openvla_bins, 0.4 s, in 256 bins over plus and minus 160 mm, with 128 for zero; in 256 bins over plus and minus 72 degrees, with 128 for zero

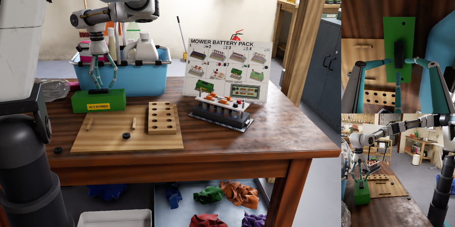R -306 -128 1244, 3 92 40, 43 -37 82, 46, tips 0 -29 199, 26 15 199, -26 15 200. Base. Camera 596, 0 -88 -47

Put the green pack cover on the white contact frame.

129 140 134 128 128 128 68 128 128 128 128 128 128 128 128 128 128 128 128
